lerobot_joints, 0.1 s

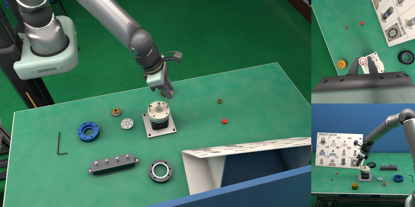R joints 69 33 26 105 -5 24 -26, 458 -413 149, 39 -14 -91, -33 -94 0, 26. Torso joints 522. Camera 291 -962 827, 13 60 -79, 97 -23 -2
{"j1.pos": 68.7, "j2.pos": 32.8, "j3.pos": 25.5, "j4.pos": 104.6, "j5.pos": -4.6, "j6.pos": 23.9, "j7.pos": -26.2, "grip.pos": 24, "t1.pos": 522.0}

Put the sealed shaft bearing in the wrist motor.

{"j1.pos": 76.9, "j2.pos": 32.2, "j3.pos": 30.5, "j4.pos": 104.7, "j5.pos": -3.1, "j6.pos": 26.8, "j7.pos": -34.3, "grip.pos": 0, "t1.pos": 521.9}
